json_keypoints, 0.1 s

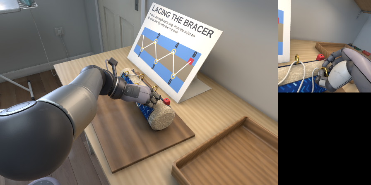R 542 -267 105, 57 -1 -82, 37 -89 27, 3, tips 15 27 91, 16 48 91, 6 36 58, -9 34 52. Base. Camera 208 -573 509, 52 57 -63, 74 -67 1
{"arm": {"points": [473.0, -264.9, 203.3, 537.3, -256.3, 101.7, 545.9, -276.7, 108.0], "thumb": [14.8, 26.6, 91.2], "index": [15.8, 48.0, 91.3], "middle": [5.6, 36.4, 58.5], "ring": [-8.9, 34.3, 52.1]}, "base": [0.0, 0.0, 0.000]}

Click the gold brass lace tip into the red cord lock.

{"arm": {"points": [466.9, -267.4, 197.2, 538.4, -258.9, 100.6, 543.1, -278.2, 104.5], "thumb": [14.9, 29.7, 90.6], "index": [15.8, 48.1, 91.2], "middle": [5.6, 36.4, 58.0], "ring": [-8.8, 34.3, 52.2]}, "base": [0.0, 0.1, 0.000]}
